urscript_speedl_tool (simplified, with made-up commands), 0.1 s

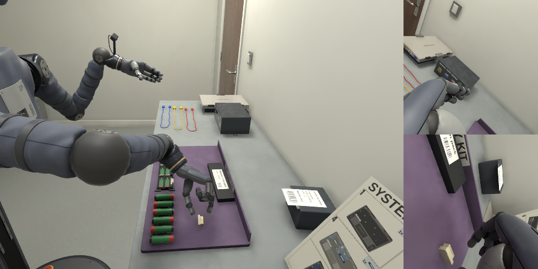R 17 509 528, 12 77 -63, 98 0 19, 19, tips 15 23 124, 15 71 125, 6 43 74, -10 40 66, -22 39 59. L -212 239 1032, 74 41 -53, -56 -7 -83, 96, tips 15 12 123, 21 -106 124, 4 -106 125, -13 -107 122, -28 -104 102. Camera 566, 2 44 90, 100 -4 0

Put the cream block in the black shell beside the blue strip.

right: speedl(in_tool([0.014, 0.004, 0.017, 0.13, -0.01, 0.15]), a=5)
right: rq_move(202)
right: set_thumb([0.000, 0.000, 0.000])
right: set_index([0.000, 0.000, 0.000])
right: set_middle([0.000, 0.000, 0.000])
right: set_ring([0.000, 0.000, 0.000])
right: set_little([0.000, 0.000, 0.000])
left: speedl(in_tool([0.000, 0.000, 0.000, 0.00, 0.00, 0.00]), a=5)
left: rq_move(0)
left: set_thumb([0.000, 0.000, 0.000])
left: set_index([0.000, 0.000, 0.000])
left: set_middle([0.000, 0.000, 0.000])
left: set_ring([0.000, 0.000, 0.000])
left: set_little([0.000, 0.000, 0.000])
